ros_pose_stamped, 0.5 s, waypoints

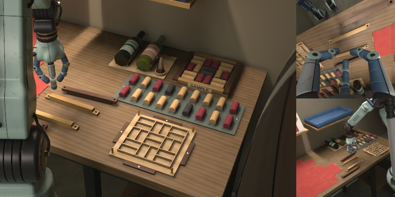R 391 113 152, -3 -2 -100, 88 47 -3, 29, tips 0 -26 145, 18 10 144, -18 10 144. Base. Camera -543 -395 915, 76 17 -62, 24 -97 3
pose: {position: {x: 0.3913, y: 0.1127, z: 0.1521}, orientation: {x: -0.516, y: -0.856, z: 0.016, w: 0.008}}
gripper: {position: 0.0292}
thumb: {thumb_x: 0.0000, thumb_y: -0.0257, thumb_z: 0.1448}
index: {index_x: 0.0183, index_y: 0.0104, index_z: 0.1440}
middle: {middle_x: -0.0183, middle_y: 0.0104, middle_z: 0.1440}
base: {forward: 0.0000, left: 0.0000, turn_left: 0.000}

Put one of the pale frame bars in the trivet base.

pose: {position: {x: 0.3780, y: 0.1464, z: 0.0761}, orientation: {x: -0.749, y: -0.662, z: 0.018, w: 0.020}}
gripper: {position: 0.0436}
thumb: {thumb_x: 0.0000, thumb_y: -0.0295, thumb_z: 0.1465}
index: {index_x: 0.0258, index_y: 0.0147, index_z: 0.1470}
middle: {middle_x: -0.0258, middle_y: 0.0146, middle_z: 0.1469}
base: {forward: 0.0000, left: -0.0002, turn_left: 0.000}
